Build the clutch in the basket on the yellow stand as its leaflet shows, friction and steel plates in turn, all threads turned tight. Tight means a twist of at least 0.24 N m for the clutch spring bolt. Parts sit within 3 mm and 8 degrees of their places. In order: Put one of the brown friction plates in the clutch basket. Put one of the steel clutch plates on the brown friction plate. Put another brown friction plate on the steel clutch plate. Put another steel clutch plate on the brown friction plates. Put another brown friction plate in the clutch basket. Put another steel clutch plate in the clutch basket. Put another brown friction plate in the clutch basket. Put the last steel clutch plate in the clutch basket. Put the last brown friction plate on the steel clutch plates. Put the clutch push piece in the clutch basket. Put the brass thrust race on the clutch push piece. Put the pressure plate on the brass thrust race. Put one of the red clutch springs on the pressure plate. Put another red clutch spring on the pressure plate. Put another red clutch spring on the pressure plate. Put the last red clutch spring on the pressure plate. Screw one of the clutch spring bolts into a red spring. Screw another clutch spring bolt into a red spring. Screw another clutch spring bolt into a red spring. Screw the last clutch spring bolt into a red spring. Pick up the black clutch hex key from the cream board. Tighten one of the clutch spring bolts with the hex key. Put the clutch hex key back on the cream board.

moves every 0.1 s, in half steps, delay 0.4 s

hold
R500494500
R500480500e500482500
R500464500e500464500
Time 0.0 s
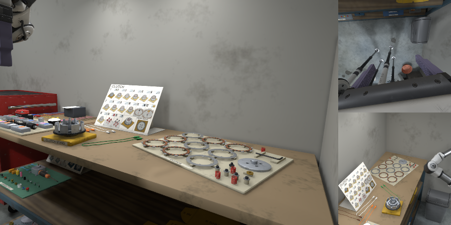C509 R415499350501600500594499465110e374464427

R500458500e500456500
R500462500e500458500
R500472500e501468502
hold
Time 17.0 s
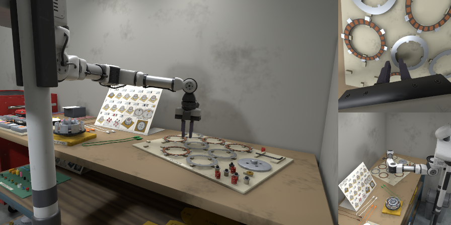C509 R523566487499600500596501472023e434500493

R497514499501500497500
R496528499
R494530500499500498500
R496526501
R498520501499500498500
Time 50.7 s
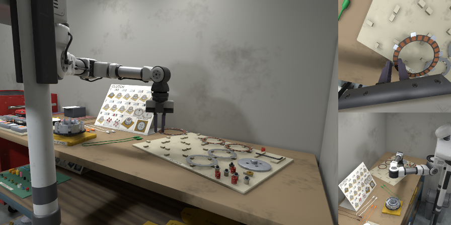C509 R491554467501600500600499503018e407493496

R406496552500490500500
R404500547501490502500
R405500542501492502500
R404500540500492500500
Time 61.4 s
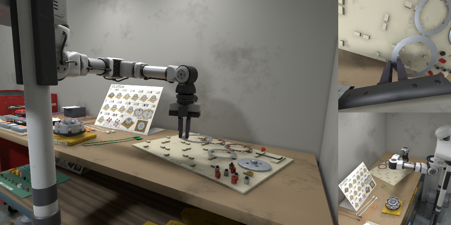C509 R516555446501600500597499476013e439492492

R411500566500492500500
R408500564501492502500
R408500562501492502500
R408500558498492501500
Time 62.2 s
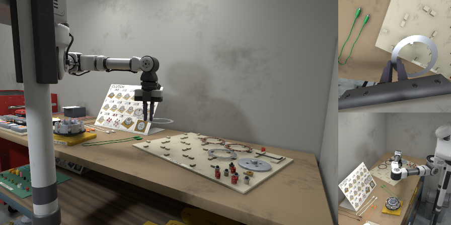C509 R477546474501600500599499488013e392487494

R399500544500492500500
R398500542500492500500
R397500539500492500500
R395500533501492502500
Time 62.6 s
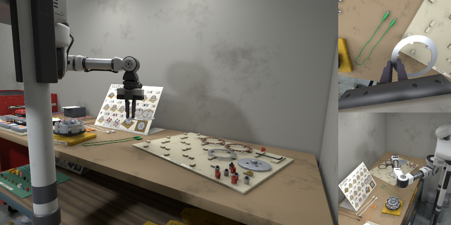C509 R456546486500600500600500494013e368488485

R394500529501492502500
R392498525500492500500e438506422
R391498522500492500500e442512419
R391500515500492500500
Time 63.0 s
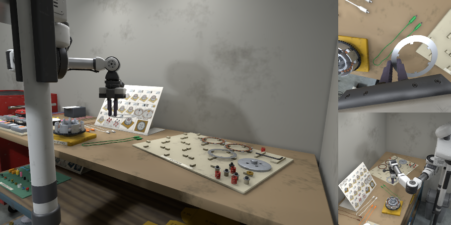C509 R433546494501600500600499500013e349489471

R390500512501492502500
R390500507499492503500
R389500503498492501500
R389502499500492500500
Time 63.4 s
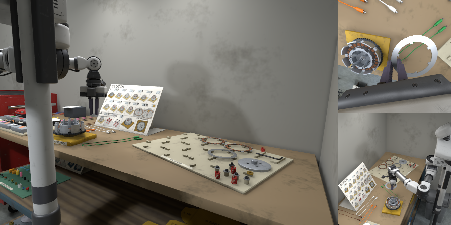C509 R409545499501600500600499506013e334491454

R400506493501492502500
R414512492501494502500
R447518495
R478522499500498500500
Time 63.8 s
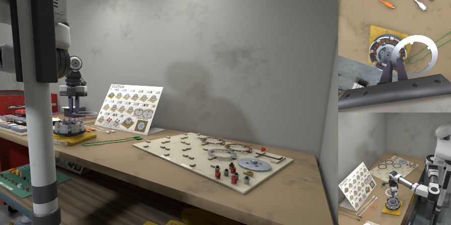C509 R385546500500600500599500512013e326491436

R497516499
hold
hold
hold
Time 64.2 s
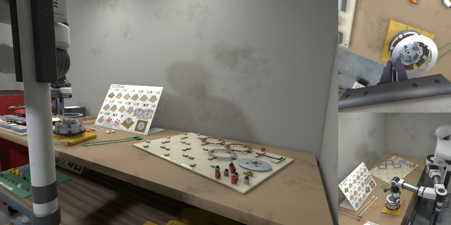C509 R370548499500600500599500515013e322492423

hold
R501510502502502499500
R501522502
R500524500502502499500
R500518500e498518494
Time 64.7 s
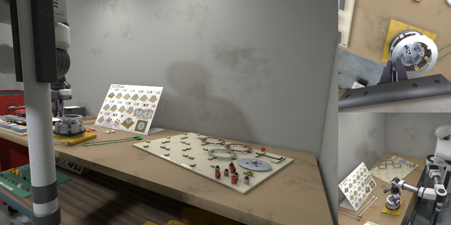C509 R370550499500600500599500516013e322493422

R500514500
R500514500500500500510
R500508500500500500508
hold
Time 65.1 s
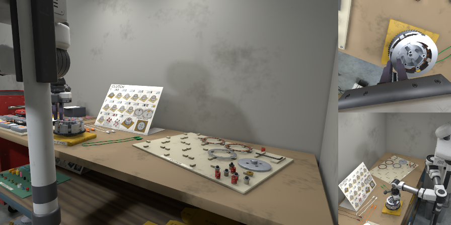C509 R370554499500600501599500515013e322495422

hold
hold
hold
hold
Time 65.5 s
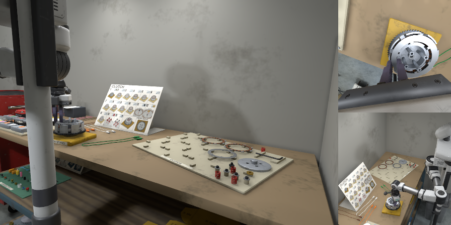C509 R370556499500600501599500514013e322497422

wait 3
R500488500
R500476500
R500462500
R506454500
R543460502
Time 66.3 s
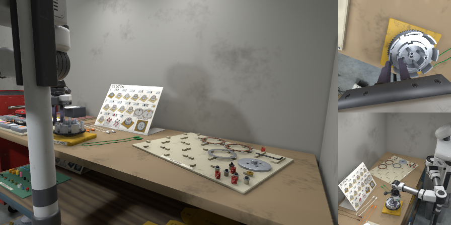C509 R370556499500600501599500514021e322497422

R582474505500502500507
R604486506500504500500
R611496503
R611500503500502500500
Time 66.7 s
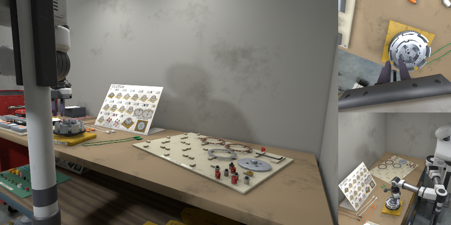C509 R371548499500600501599500514021e322493422

R611500503500504500500
R611500503
R612500505499504498500
R612500505e566502591
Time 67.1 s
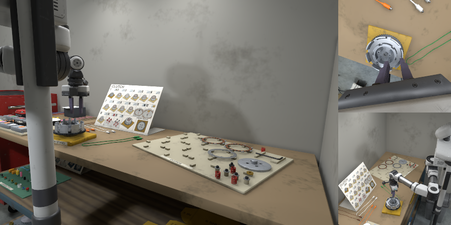C509 R394545500500600501599500512028e326490437

R611500503500502500500e571502587
R612502505500504500500e578498583
R612500505e585498578
R612500505500502500500
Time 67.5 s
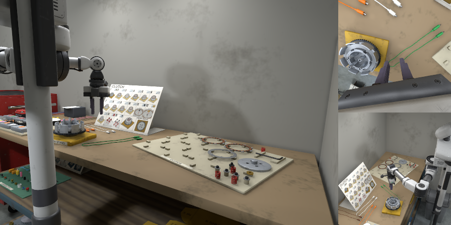C509 R418545501500600501600500510028e337488457

R611500503500504500500
R611502503
R610500506
R610500506502502499500
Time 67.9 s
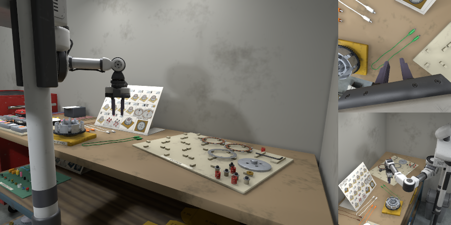C509 R443545502500600500600500508028e354488476

R612500505502504499500
R612500505
R612500505499504498500
R612498505
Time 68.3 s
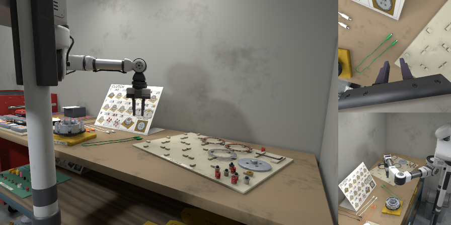C509 R467545504499600500600501506028e376487489

R612500505502504499500
R612500505502504499500
R610500506
R610502506502502499500
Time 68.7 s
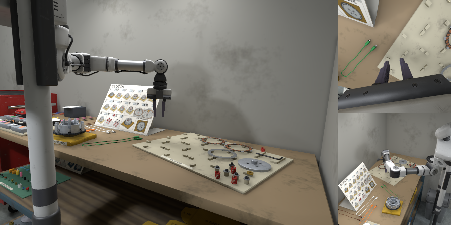C509 R492545505500600500600500503028e400487495

R610510506502504499500
R606526507
R598544506501504497500
R578566504
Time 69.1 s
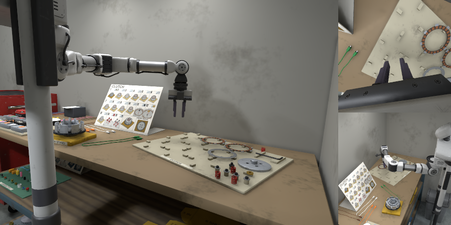C509 R513545505499600500600501501028e424487495

R557580505502504499500
R529572505
R510554503
R499528504
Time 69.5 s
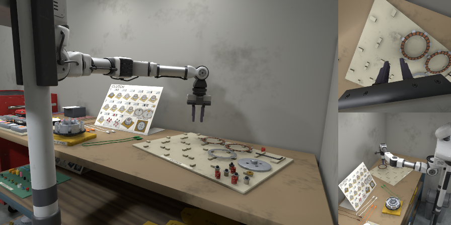C509 R538552506500600500600500498028e448491488

hold
hold
hold
hold
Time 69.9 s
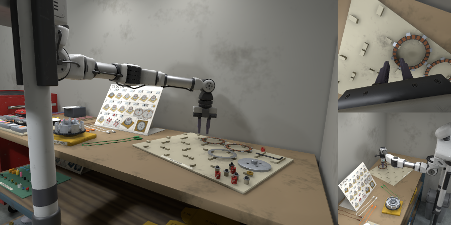C509 R544565507499600500600501497028e458498483

hold
R497514499497500499500
R497528499
R497532499
R497526499499498498500
R497520499
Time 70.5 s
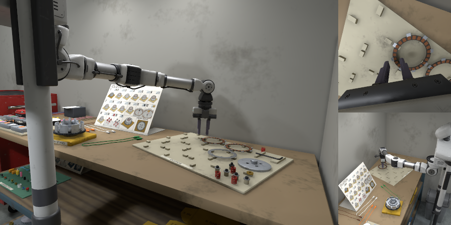C509 R544566507500600500600500497028e458499483

R498516501
R500510500
hold
hold
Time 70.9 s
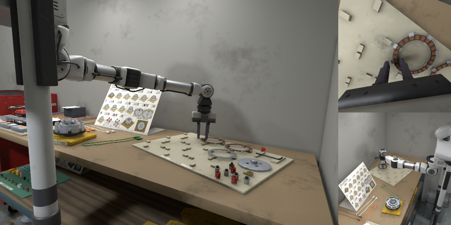C509 R544572507501600499600499498028e457502483

R500500500500500500481
hold
hold
hold
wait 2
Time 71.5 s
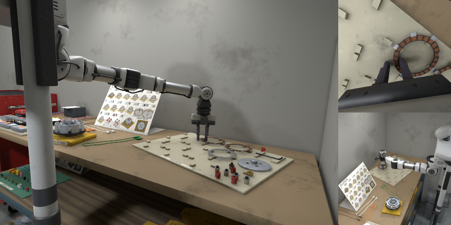C509 R543574507501600499600499498028e457503483

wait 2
R500480500
R498454501
R487426500500498500500
R471410497500494500500
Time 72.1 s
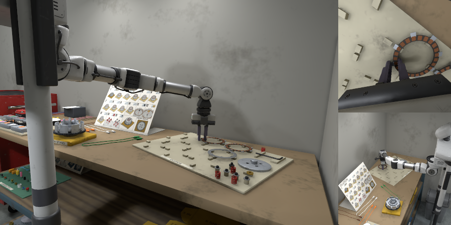C509 R543575507501600499600499498018e457503483

R450412497500492500500
R430424495498492501500
R413442495498492501500e408474535
R402460494498494501500e399486532
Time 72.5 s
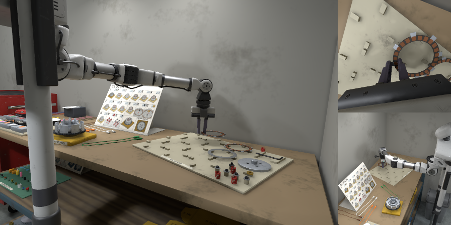C509 R542563507501600499600499499018e455499484

R394478495499494503500
R392490494499492503500
R389498493498492501500
R389500493498492501500
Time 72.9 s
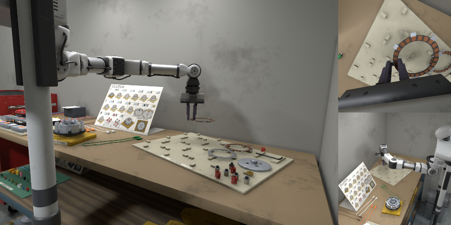C509 R526548506501600500600499505018e439490492

R391502492498492501500
R392502494498492501500
R392500494498494501500
R392500494498494501500
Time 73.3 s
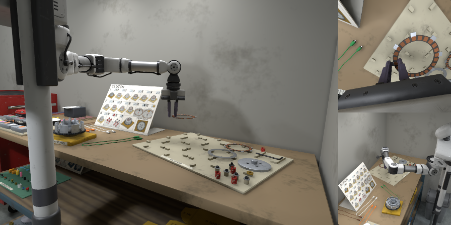C509 R502546504501600500599499510018e415488496

R391500492501492502500
R391500492501492502500e396508463
R392500494498492501500e402508456
R392502496498492501500e401502448
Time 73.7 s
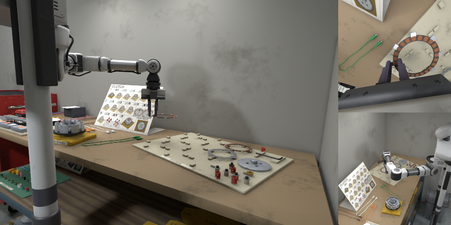C509 R479546502501600500599499516018e392488494

R392500494498492501500e407500442
R392500494500494500500e406506433
R392500494500494500500
R394500493500492500500
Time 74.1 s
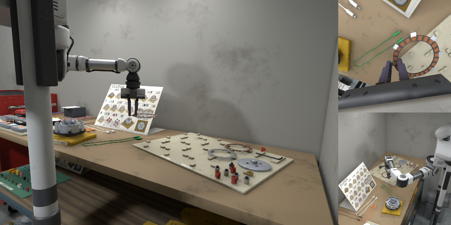C509 R455546501501600500598499522018e369488486

R394500493499492503500
R392500494499492503500
R392500494500492500500
R394500495500494500500
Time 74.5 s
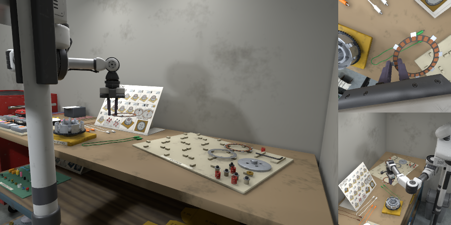C509 R434546499501600500597499526018e349489471

R394498495500494500500
R392500494501492502500e462506410
R392500494501492502500e466512410
R394500495498492501500
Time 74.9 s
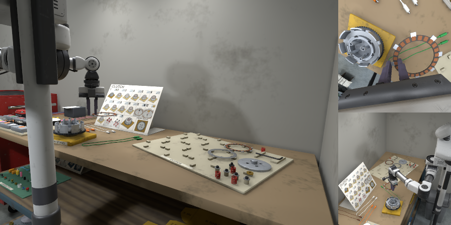C509 R408546498501600500595499532018e333489452

R403506496498494501500
R420514495501494502500
R450520497
R480522498
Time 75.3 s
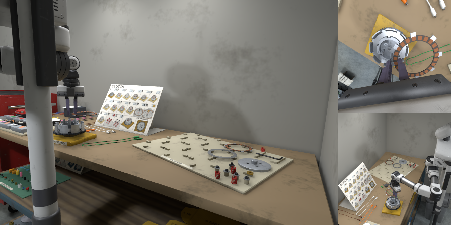C509 R384546496500600500593500537018e324491432

R496514501
hold
hold
R502500499
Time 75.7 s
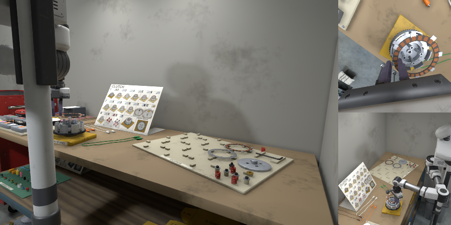C509 R370549495500600500591500541018e322492419

hold
hold
hold
R498510501501498497500
R498520501
